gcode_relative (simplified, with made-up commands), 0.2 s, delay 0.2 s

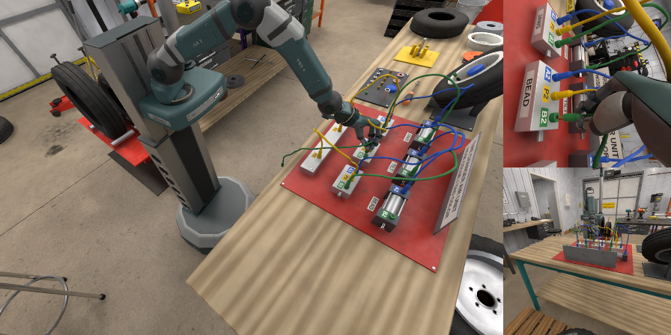R 728 232 954, 47 -21 -86, 66 73 18, 0, tips 13 36 125, 26 53 126, 6 46 123. Base. Camera 714 -446 1570, -39 49 -78, 84 53 -8

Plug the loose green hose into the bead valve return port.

G91 G1 X-0.3 Y0.3 Z-1.5 A-0.5 B-1.3 C1.1 S0.0
M100 (thumb) 0.2 2.7 -1.3
M100 (index) -0.1 -1.0 0.1
M100 (middle) 0.2 -1.5 -0.1
